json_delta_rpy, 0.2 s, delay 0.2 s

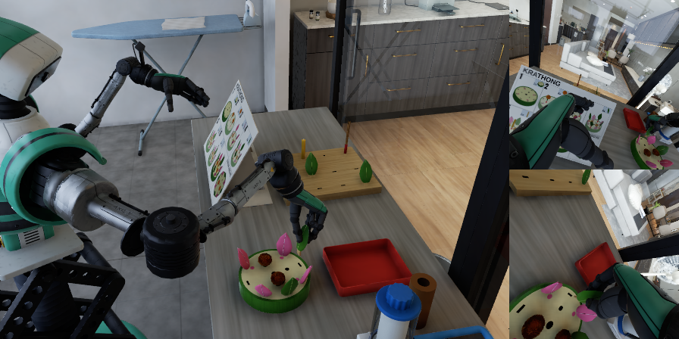R 483 -481 132, -29 -20 -94, 93 -30 -23, 2, tips 15 37 125, 24 54 126, 6 54 126, -10 42 58, -22 42 52. L 502 8 325, -12 -85 -51, -99 13 2, 96, tips 15 12 123, 21 -106 124, 4 -106 125, -13 -107 122, -28 -104 102. Base. Camera -148 -1036 867, 55 64 -54, 75 -66 -3

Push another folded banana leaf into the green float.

{"right": {"position": {"x": 0.1, "y": -2.2, "z": -16.0}, "rotation": {"roll": 0.8, "pitch": -0.6, "yaw": 2.0}, "grip": 0.00}}
